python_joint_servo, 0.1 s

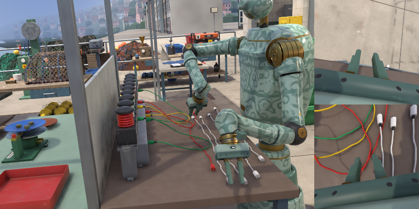R joints 96 26 -132 120 -152 109 -39, 358 -245 85, 17 -55 -82, -96 -27 -1, 27. L joints 3 20 17 111 34 -131 117, 343 523 73, 2 57 -82, 100 -2 1, 27. Torso joints 386. Base. Camera 616 1429 593, -3 -97 -25, -100 5 -7
right.servo_j([1.670, 0.462, -2.296, 2.099, -2.647, 1.905, -0.676])
right.gripper.move(0.027)
left.servo_j([0.049, 0.347, 0.293, 1.941, 0.591, -2.278, 2.036])
left.gripper.move(0.027)
torso.move(0.386)
base.move(0.000, 0.000, 0.000)

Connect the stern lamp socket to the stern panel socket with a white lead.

right.servo_j([1.638, 0.512, -2.311, 2.118, -2.663, 1.899, -0.619])
left.servo_j([0.041, 0.350, 0.302, 1.929, 0.577, -2.258, 2.047])
